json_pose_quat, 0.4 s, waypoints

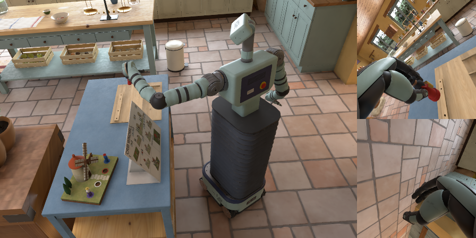R 143 -600 592, -50 -61 -61, 86 -34 -37, 30, tips 13 18 105, 17 61 105, 4 60 106. L 490 532 1158, 25 -2 -97, -96 10 -25, 13, tips 13 -25 105, 18 -52 105, 3 -50 105. Base. Camera -927 994 2134, 63 -36 -68, -54 -84 -6
{"right": {"position": [0.143, -0.600, 0.592], "rotation": [0.087, 0.697, 0.566, -0.433], "gripper": 0.030, "thumb": [0.013, 0.018, 0.105], "index": [0.017, 0.061, 0.105], "middle": [0.004, 0.060, 0.106]}, "left": {"position": [0.490, 0.532, 1.158], "rotation": [0.084, -0.664, 0.738, -0.092], "gripper": 0.013, "thumb": [0.013, -0.025, 0.105], "index": [0.018, -0.052, 0.105], "middle": [0.003, -0.050, 0.105]}, "base": [0.000, 0.000, 0.000]}

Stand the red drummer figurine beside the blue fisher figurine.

{"right": {"position": [0.142, -0.597, 0.595], "rotation": [0.089, 0.697, 0.565, -0.432], "index": [0.017, 0.060, 0.105]}, "left": {"position": [0.489, 0.537, 1.157], "rotation": [0.084, -0.667, 0.735, -0.092], "gripper": 0.000, "thumb": [0.013, -0.032, 0.103], "index": [0.017, -0.047, 0.104], "middle": [0.004, -0.046, 0.104]}, "base": [-0.042, 0.079, 0.057]}
